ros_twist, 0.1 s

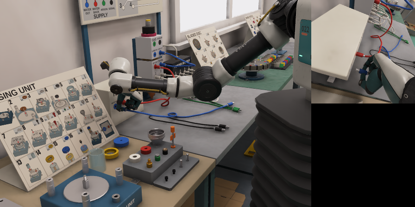R 512 -524 68, 33 -11 -94, -78 -60 -20, 1, tips 16 35 106, 19 58 108, 6 45 63, -10 43 56, -22 42 51. Base. Camera 615 721 548, -18 -92 -34, -98 20 -4

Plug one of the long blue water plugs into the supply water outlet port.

twist: {linear: {x: 0.028, y: -0.024, z: 0.009}, angular: {x: 0.02, y: 0.01, z: 0.00}}
gripper: {position: 0.000}
thumb: {thumb_x: 0.000, thumb_y: 0.000, thumb_z: 0.000}
index: {index_x: 0.000, index_y: 0.000, index_z: 0.000}
middle: {middle_x: 0.000, middle_y: 0.000, middle_z: 0.000}
ring: {ring_x: 0.000, ring_y: 0.000, ring_z: 0.000}
little: {little_x: 0.000, little_y: 0.000, little_z: 0.000}
cmd_vel: {linear: {x: 0.000, y: 0.000}, angular: {z: 0.00}}
